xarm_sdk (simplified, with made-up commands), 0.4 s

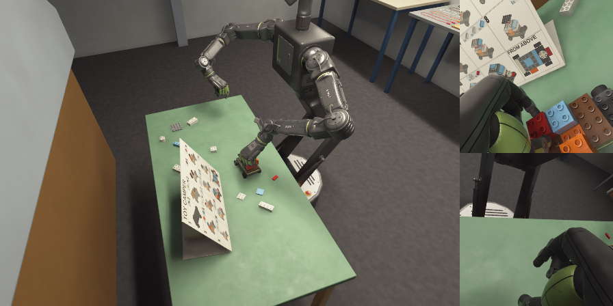R 368 -241 875, 1 0 -100, -74 67 -1, 26, tips 15 19 125, 15 75 125, 6 44 74, -10 40 66, -22 39 60. L 393 300 825, 0 -1 -100, -99 -12 0, 14, tips 14 -27 124, 15 -68 125, 7 -45 62, -10 -43 56, -22 -42 51. Base. Camera 699 1153 1773, -18 -70 -69, -95 29 -5
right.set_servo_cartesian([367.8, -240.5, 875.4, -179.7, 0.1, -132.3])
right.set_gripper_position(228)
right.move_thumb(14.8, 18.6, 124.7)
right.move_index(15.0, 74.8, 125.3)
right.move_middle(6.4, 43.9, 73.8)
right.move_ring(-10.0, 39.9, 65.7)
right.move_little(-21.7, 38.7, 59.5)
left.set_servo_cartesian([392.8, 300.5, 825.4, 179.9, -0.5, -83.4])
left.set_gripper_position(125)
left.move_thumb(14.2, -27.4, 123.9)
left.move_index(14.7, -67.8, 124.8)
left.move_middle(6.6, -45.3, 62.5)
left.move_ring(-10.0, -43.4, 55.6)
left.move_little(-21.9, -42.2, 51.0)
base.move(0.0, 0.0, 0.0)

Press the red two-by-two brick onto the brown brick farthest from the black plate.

right.set_gripper_position(230)
right.move_thumb(14.7, 18.6, 124.7)
right.move_index(14.9, 74.6, 125.3)
right.move_middle(6.4, 43.9, 74.0)
right.move_little(-21.5, 38.7, 59.5)
left.set_servo_cartesian([392.5, 300.3, 822.2, 179.9, -0.4, -83.3])
left.set_gripper_position(4)
left.move_thumb(16.3, -51.4, 115.9)
left.move_index(18.8, -44.4, 117.0)
left.move_middle(6.6, -45.3, 62.4)
left.move_ring(-10.1, -43.6, 55.4)
left.move_little(-21.5, -42.2, 51.1)
base.move(-0.2, -0.1, 0.0)
